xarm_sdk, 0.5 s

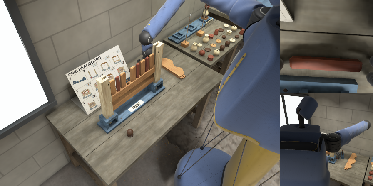R 659 -253 730, 0 0 -100, -37 -93 0, 142, tips 0 -83 176, 15 81 178, -15 81 178. Base. Camera 260 860 1889, 25 -63 -74, -92 -38 1
arm.set_servo_cartesian([659.0, -252.7, 730.3, 179.9, 0.2, -22.0])
arm.set_gripper_position(792)
arm.move_thumb(0.0, -83.2, 176.4)
arm.move_index(15.2, 81.3, 178.0)
arm.move_middle(-15.2, 81.1, 178.0)
base.move(0.0, 0.0, 0.0)

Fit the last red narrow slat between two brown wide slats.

arm.set_servo_cartesian([659.0, -253.1, 720.6, 180.2, -0.1, -22.0])
arm.set_gripper_position(793)
arm.move_thumb(0.0, -82.6, 176.2)
arm.move_index(15.2, 80.6, 178.4)
arm.move_middle(-15.2, 81.3, 178.0)
base.move(0.1, 0.0, 0.0)
